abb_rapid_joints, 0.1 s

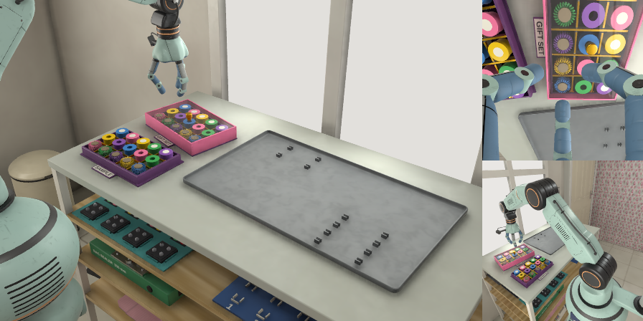R joints 95 38 78 10 64 30, -54 -591 159, 1 -1 -100, -64 -77 0, 45, tips 0 -30 146, 26 15 147, -26 15 147. Torso joints 266. Base. Camera -1076 319 737, 56 -65 -52, -77 -64 -2
MoveAbsJ [94.9,38.3,77.6,10.0,64.4,30.4], vmax, fine, tool0;
g_MoveTo 44.7;
Set_thumb [0.0,-30.2,146.2];
Set_index [26.5,15.2,146.5];
Set_middle [-26.3,15.2,146.5];
Set_torso [266.4];
Set_base [0.0,0.0,0.0];

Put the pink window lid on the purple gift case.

MoveAbsJ [95.2,32.9,85.4,10.0,62.6,29.8], vmax, fine, tool0;
g_MoveTo 44.9;
Set_thumb [0.0,-30.3,146.2];
Set_index [26.7,15.2,146.5];
Set_middle [-26.7,15.4,146.5];
